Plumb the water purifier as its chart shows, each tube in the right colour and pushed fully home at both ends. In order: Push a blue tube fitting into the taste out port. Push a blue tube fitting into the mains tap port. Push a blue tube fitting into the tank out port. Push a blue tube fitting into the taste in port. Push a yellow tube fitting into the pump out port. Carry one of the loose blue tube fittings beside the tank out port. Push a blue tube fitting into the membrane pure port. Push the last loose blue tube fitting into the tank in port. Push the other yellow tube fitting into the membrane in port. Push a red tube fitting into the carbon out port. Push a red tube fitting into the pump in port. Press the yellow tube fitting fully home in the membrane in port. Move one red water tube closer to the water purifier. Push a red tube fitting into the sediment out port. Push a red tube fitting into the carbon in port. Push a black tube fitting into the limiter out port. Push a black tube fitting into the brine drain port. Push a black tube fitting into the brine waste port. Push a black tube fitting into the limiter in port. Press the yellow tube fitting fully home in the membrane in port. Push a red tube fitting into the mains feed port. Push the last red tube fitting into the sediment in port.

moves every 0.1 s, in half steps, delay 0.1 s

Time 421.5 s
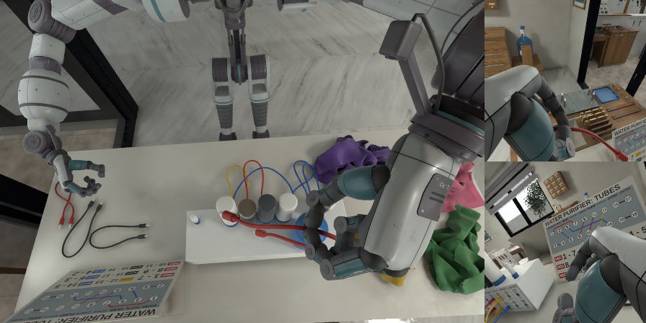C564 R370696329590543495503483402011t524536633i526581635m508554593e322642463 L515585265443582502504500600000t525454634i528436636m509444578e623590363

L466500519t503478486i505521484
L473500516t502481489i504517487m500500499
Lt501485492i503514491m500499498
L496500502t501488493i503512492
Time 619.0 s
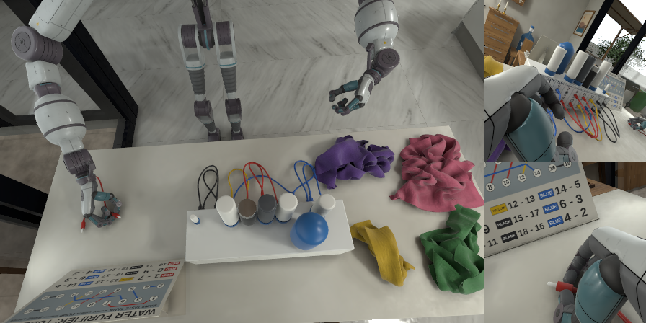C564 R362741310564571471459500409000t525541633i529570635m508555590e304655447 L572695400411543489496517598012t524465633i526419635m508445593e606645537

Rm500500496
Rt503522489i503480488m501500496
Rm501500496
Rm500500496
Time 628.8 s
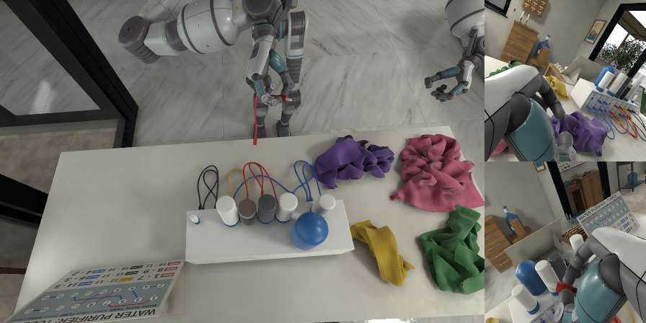C564 R519637361553564445428500431001t525542633i528570636m509556578e407645436 L664695411411543489495517598012t524465633i526419635m508445593e698645549

hold
hold
hold
hold
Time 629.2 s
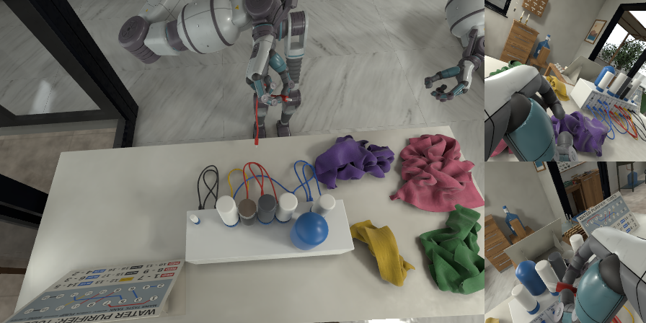C564 R519637361553564445428500431001t525542633i528570636m509556578e407645436 L664695411411543489496517598012t524465633i526419635m508445593e698645549

hold
hold
hold
hold
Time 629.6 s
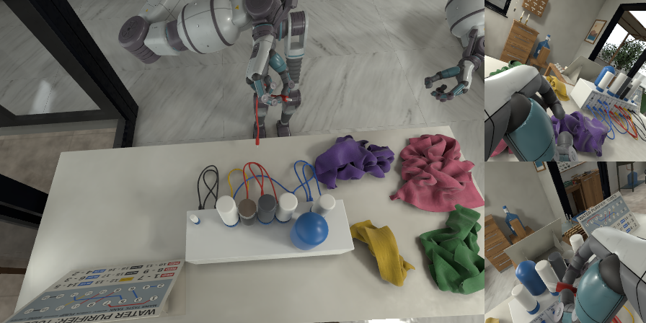C564 R519637361553564445428500431001t525542633i528570636m509556578e407645436 L664695411411543489495517598012t524465633i526419635m508445593e698645549

hold
hold
hold
hold
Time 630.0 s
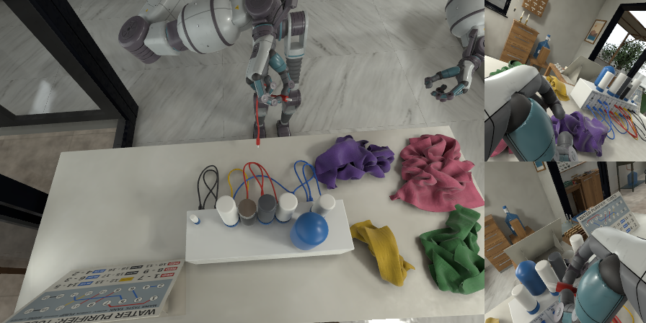C564 R519637361553564445428500431001t525542633i528570636m509556578e407645436 L664695411411543489495517598012t524465633i526419635m508445593e698645549

Rt501511495
hold
hold
hold
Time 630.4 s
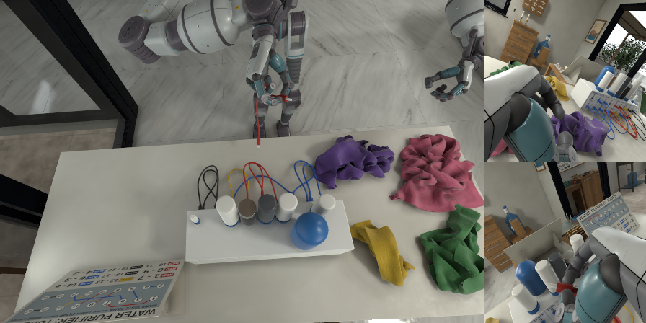C564 R519637361553564445428500431001t524542633i528570636m509556578e407645436 L664695411411543489495517598012t524465633i526419635m508445593e698645549

hold
hold
hold
hold
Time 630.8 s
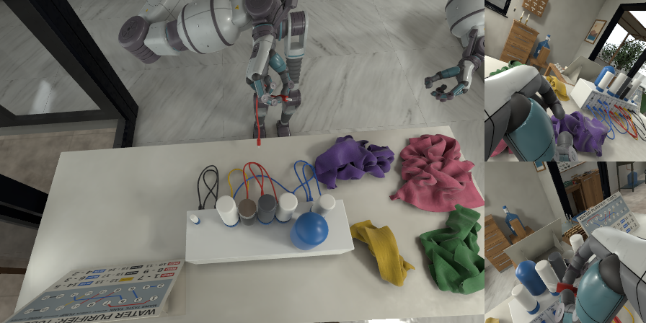C564 R519637361553564445428500431001t524542633i528570636m509556578e407645436 L664695411411543489495517598012t524465633i526419635m508445593e698645549

hold
hold
hold
hold
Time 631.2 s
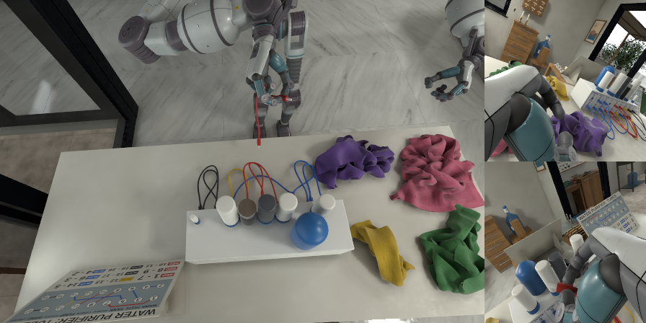C564 R519637361553564445428500431001t524542633i528570636m509556578e407645436 L664695411411543489495517598012t524465633i526419635m508445593e698645549

hold
hold
hold
hold
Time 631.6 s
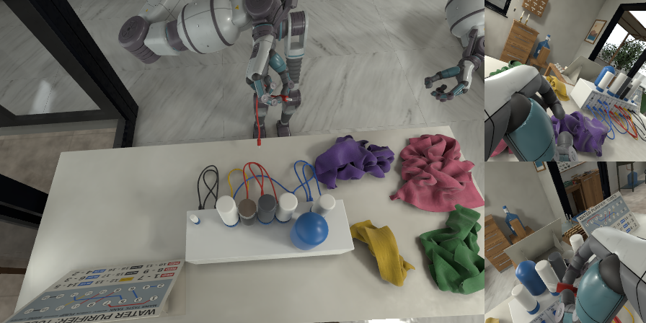C564 R519637361553564445428500431001t524542633i528570636m509556578e407645436 L664695411411543489495517598012t524465633i526419635m508445593e698645549

hold
hold
hold
hold
hold
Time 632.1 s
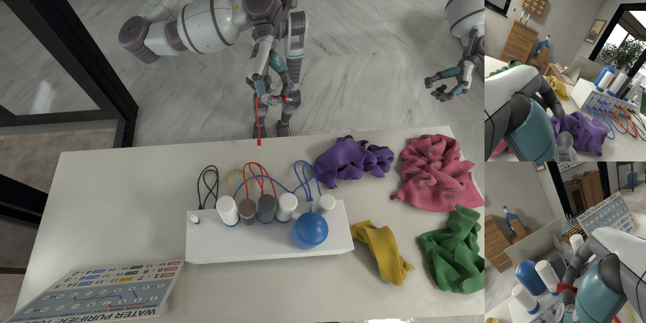C564 R519637361553564445428500431001t523542633i528570636m509556578e407645436 L664695411411543489495517598012t524465633i526419635m508445593e698645549

hold
hold
hold
hold
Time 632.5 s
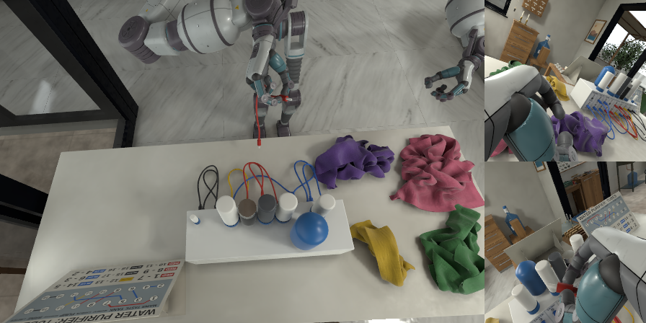C564 R519637361553564445428500431001t523542633i528570636m509556578e407645436 L664695411411543489495517598012t524465633i526419635m508445593e698645549

hold
hold
hold
Rt504510495
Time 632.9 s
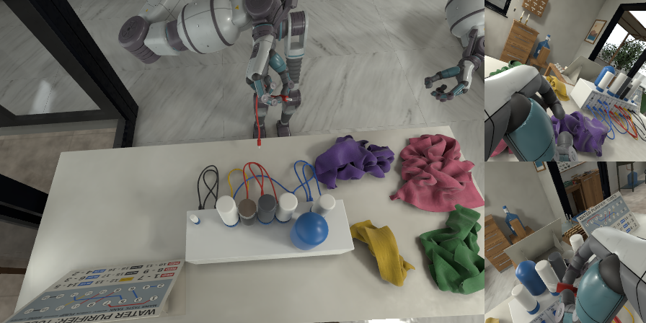C564 R519637361553564445428500431001t523542633i528570636m509556578e407645436 L664695411411543489495517598012t524465633i526419635m508445593e698645549

hold
hold
hold
hold
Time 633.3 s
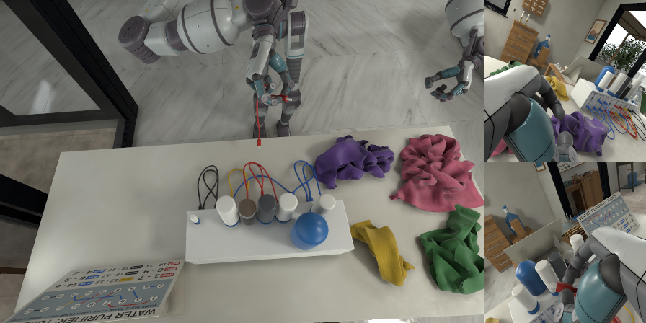C564 R519637361553564445428500431001t525542633i528570636m509556578e407645436 L664695411411543489496517598012t524465633i526419635m508445593e698645549

hold
hold
hold
hold
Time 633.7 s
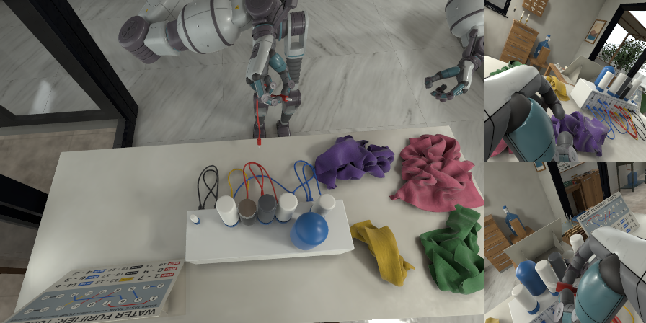C564 R519637361553564445428500431001t525542633i528570636m509556578e407645436 L664695411411543489495517598012t524465633i526419635m508445593e698645549

hold
hold
R504508505
R509516508
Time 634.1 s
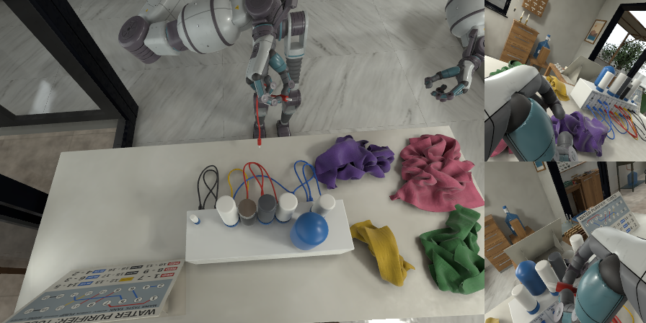C564 R519638361553564445428500431001t525542633i528570636m509556578e407645437 L664695411411543489495517598012t524465633i526419635m508445593e698645549

R515526514502502501500
R520530517
R525540521502504501500
R529546521502504504500e528526490
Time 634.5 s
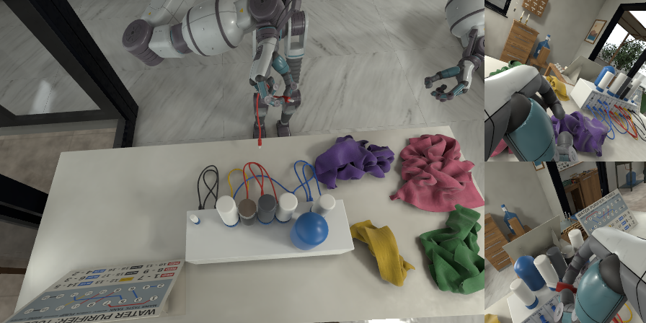C564 R522643365552565445427500431001t525542633i528570636m509556578e411650436 L664695411411543489496517598012t524465633i526419635m508445593e698645549

R536556521504504505500e537528486
R544562516505506503500e549536484
R553568506507508504500e563542479
R562570497507508507500e575542472
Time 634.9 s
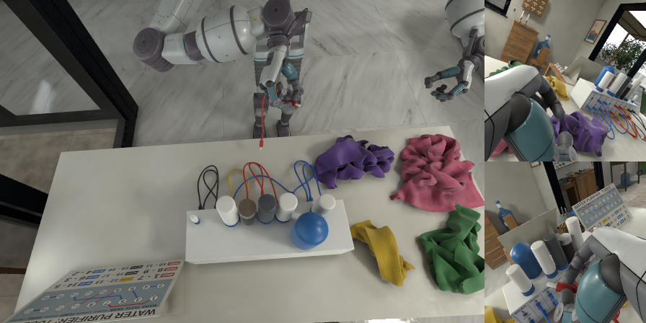C564 R530656369548568444424500435001t525542633i528570636m509556578e421658433 L664695411411543489496517598012t524465633i526419635m508445593e698645549

R567568481507510507500t502512495i502489493e587536465
R569566466509514508500t501510496i501490494e595532463
R565558454510518506500t502512495i502489494e602526463
R561556446512520508500t502514494i502487493e603520466
